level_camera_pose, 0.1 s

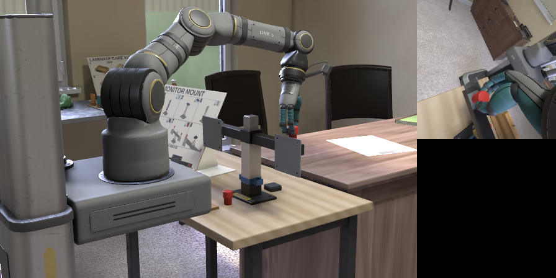R 206 286 1400, 11 98 17, -49 20 -85, 21, tips 13 23 104, 20 55 105, 5 57 105. Base. Camera 514, 0 22 98, 100 2 0
R551572600511598517451520415021t500500500i500500500m500500500 B500500500

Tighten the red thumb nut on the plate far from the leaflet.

R551571600514598516436521427006t503523492i498489496m500489496
